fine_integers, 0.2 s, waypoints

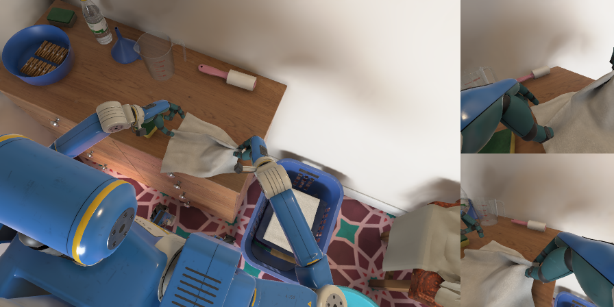R 460 -142 881, -2 59 -81, 100 7 2, 0, tips 19 34 126, 17 49 125, 6 45 62. L 467 88 861, 6 -52 -85, -99 6 -11, 36, tips 15 -12 125, 15 -82 126, 6 -44 74. Base. Camera 104 -253 1791, 34 14 -93, 41 -91 2
45962,-14207,88068,-17898,-19252,-6052,0,1878,3443,12588,1698,4889,12488,635,4485,6197,46657,8843,86140,18494,-20348,6328,3615,1482,-1179,12478,1478,-8227,12550,637,-4361,7401,0,0,0

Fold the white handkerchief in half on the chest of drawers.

46040,-14214,87991,-17899,-19250,-6046,0,1785,6142,11570,2061,2926,11615,631,4525,6197,47253,9112,86863,17837,-22478,6684,3650,1488,-1169,12477,1483,-8219,12554,638,-4356,7370,-17,3,1
